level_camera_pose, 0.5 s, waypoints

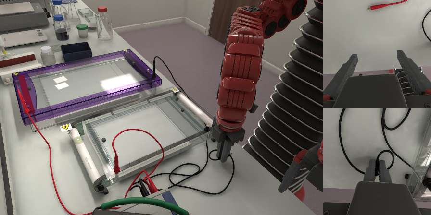R 204 551 459, 8 100 4, -49 0 87, 7. L 304 441 250, 0 100 0, -52 0 86, 80. Camera 589, 3 63 77, 100 -5 0
R551638365508600504451500587007 L576610312500600500448500586080

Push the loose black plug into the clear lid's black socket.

R547633365463591518477472593000
